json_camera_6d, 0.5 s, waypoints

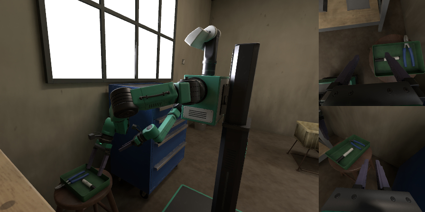R -235 267 928, -84 51 18, 8 -21 98, 20. L -319 312 726, -30 93 -19, -82 -15 55, 80. Camera 1071, 4 -98 -21
{"right": {"position": [-0.235, 0.267, 0.928], "rotation": [-0.534, -0.834, -0.135, 0.078, -0.208, 0.975], "gripper": 0.020}, "left": {"position": [-0.319, 0.312, 0.726], "rotation": [-0.481, -0.324, -0.814, -0.824, -0.151, 0.547], "gripper": 0.080}}

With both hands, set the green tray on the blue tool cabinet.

{"right": {"position": [-0.238, 0.333, 0.941], "rotation": [-0.534, -0.835, -0.135, 0.078, -0.208, 0.975], "gripper": 0.020}, "left": {"position": [-0.324, 0.382, 0.740], "rotation": [-0.477, -0.327, -0.816, -0.826, -0.151, 0.543], "gripper": 0.080}}
